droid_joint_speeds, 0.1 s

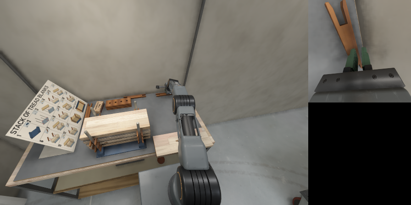R joints 12 73 43 12 31 -110, 783 -126 55, 57 0 -82, 82 0 57, 14. Torso joints 497. Base. Head -12 46. Camera 19 150 727, 68 -14 -72, -20 -98 0

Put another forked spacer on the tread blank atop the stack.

[0.00, 0.02, -0.01, 0.01, -0.01, -0.01, 0.86, 0.000, 0.000, 0.000, 0.00, 0.00, 0.00]
